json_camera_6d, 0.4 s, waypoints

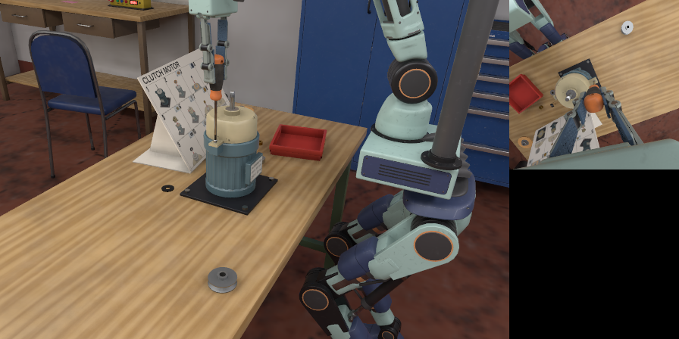R -87 -218 970, -1 90 43, -54 36 -76, 30. Base. Camera 606, 4 -88 -46
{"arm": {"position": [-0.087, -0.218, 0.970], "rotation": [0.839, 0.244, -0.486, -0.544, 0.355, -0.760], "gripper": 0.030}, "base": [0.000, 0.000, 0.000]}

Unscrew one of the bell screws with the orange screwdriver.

{"arm": {"position": [-0.087, -0.223, 0.968], "rotation": [0.826, 0.255, -0.503, -0.564, 0.350, -0.748], "gripper": 0.000}, "base": [0.000, 0.000, 0.000]}
